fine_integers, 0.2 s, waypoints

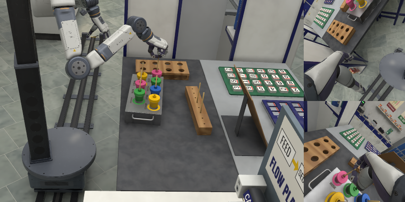R 497 -296 194, 9 1 -100, 99 -9 9, 0, tips 17 39 106, 19 53 108, 6 45 63, -10 43 56, -22 42 51. L 266 83 130, -23 18 -96, -78 55 29, 96, tips 15 12 123, 21 -106 124, 4 -106 125, -13 -107 122, -28 -104 102. Base. Camera -28 -1654 953, 29 77 -57, 95 -30 7
49675,-29596,19429,22711,20858,1178,0,1736,3853,10621,1887,5343,10842,642,4472,6281,-1020,4295,5568,-2184,4168,5050,26584,8291,13013,13801,-26512,-4042,9600,1505,1198,12309,2111,-10566,12423,401,-10620,12530,-1255,-10690,12154,-2815,-10437,10222,0,0,0

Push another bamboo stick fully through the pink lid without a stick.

49751,-29655,16529,22724,20868,1117,0,2323,6707,8223,2609,2580,8233,640,4471,6291,-1033,4288,5534,-2132,4171,5073,26658,8254,12999,13796,-26504,-4053,9600,1505,1197,12309,2111,-10564,12424,401,-10617,12530,-1255,-10692,12153,-2815,-10435,10223,-5,-20,2
